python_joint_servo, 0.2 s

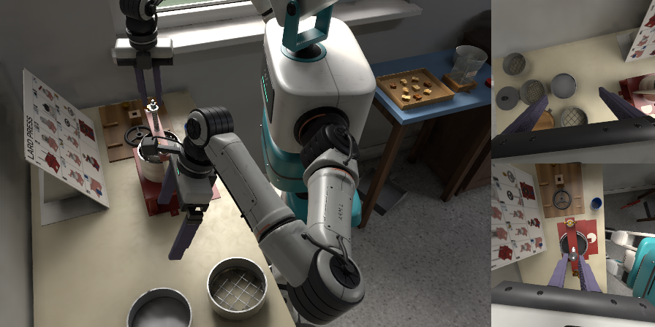R joints 140 17 -126 96 -43 74 146, 430 -78 328, 1 0 -100, -100 -1 -1, 26. L joints 117 77 -89 136 -85 98 71, 369 309 312, 34 7 -94, 21 -98 0, 128. Torso joints 376. Base. Camera 284 798 997, -8 -69 -72, -100 8 4
right.servo_j([2.440, 0.290, -2.200, 1.668, -0.749, 1.288, 2.546])
right.gripper.move(0.026)
left.servo_j([2.050, 1.335, -1.562, 2.367, -1.484, 1.706, 1.231])
left.gripper.move(0.128)
torso.move(0.376)
base.move(0.000, 0.000, 0.000)

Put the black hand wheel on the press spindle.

right.servo_j([2.487, 0.322, -2.172, 1.648, -0.746, 1.338, 2.499])
right.gripper.move(0.066)
left.servo_j([2.050, 1.334, -1.561, 2.368, -1.483, 1.707, 1.233])
